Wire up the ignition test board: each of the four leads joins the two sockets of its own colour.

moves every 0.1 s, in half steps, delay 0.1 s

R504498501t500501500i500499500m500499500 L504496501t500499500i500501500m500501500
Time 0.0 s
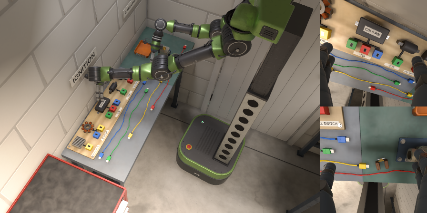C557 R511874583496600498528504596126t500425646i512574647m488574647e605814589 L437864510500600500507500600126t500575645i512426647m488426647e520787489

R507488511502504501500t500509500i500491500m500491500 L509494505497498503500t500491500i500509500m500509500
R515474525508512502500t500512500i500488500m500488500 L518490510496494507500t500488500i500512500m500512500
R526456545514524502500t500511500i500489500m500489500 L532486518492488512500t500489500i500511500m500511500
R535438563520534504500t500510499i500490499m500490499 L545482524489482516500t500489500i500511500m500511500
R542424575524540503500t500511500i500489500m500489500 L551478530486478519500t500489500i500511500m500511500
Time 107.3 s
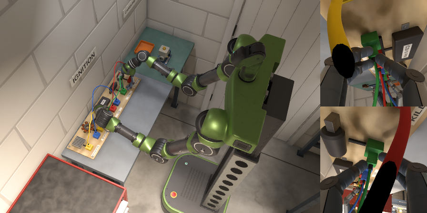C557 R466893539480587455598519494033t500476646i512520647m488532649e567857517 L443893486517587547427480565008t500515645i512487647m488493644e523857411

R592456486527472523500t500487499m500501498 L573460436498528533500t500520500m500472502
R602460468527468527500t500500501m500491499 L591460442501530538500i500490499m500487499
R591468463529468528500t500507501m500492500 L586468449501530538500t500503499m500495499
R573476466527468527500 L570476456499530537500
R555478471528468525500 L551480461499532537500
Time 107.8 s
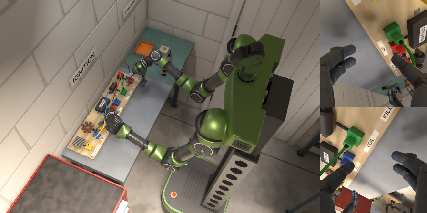C557 R483886536473590467592534517062t500459645i512538647m488540646e581864511 L457886475505590544446465577060t500539645i512462647m488462646e538865403

R544480473528466525500 L540480464499532537500
R539478476528468525500m500499500 L534478464499532537500
R536478477528468525500 L532476464499532537500
R534478479528468525500 L528476462499534539500
R531478480528468525500 L524476463499534539500
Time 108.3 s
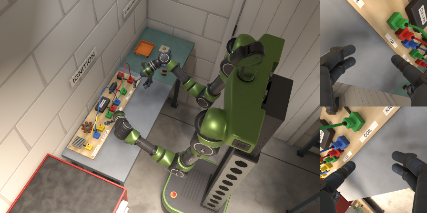C557 R491881532463590477578544544061t500461645i512538647m488538647e591868504 L464882468490590543475456586060t500539645i512462646m488462646e549868397

R529478480528468525500 L521476465499534539500
R527478481527468527500 L521476465501532540500
R527478481527468527500 L519476464501532540500
R527478481527468527500 L519476464501532540500
R527476481527468527500 L519476464499532539500
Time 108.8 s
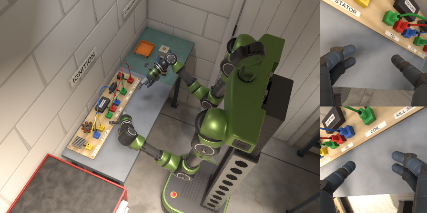C557 R497877528450585485557545569060t500461645i512538647m488538647e597869500 L468877461476585546508454588060t500539645i512462646m488462646e556870393

R527478481527466527500 L519478464499532539500
R526478483529466528500 L519478464499534539500
R527478481529466528500 L519478466499534539500
R527478481529468528500 L519476466499534539500
R527476481529468528500 L519476464501532540500
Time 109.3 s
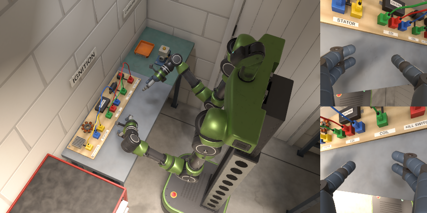C557 R501872525437577488531538587060t500461645i512538647m488538647e602870496 L471873454464577553540462583060t500539645i512462646m488462646e561870391

R526478483530468526500 L519476464501532540500
R526478483530468526500 L517478463499532539500
R526478483528468525500 L517476465499532539500
R526478483527466527500 L517478463499532539500
R526478483527466527500 L517478463499534539500
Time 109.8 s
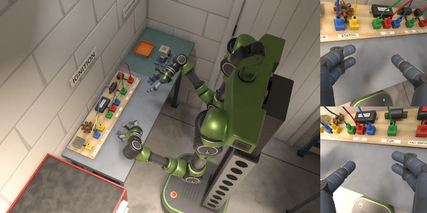C557 R506868521426567488504522597060t500461645i512538647m488538647e606870493 L475868447457566561567478571060t500539645i512462646m488462646e565870390

R526478483529466528500 L517478463499534539500
R524480484526470525500 L516478467500530535500
R521484487523476521500 L514482473500524529500
R516488490514484515500 L510488482500516521500
hold
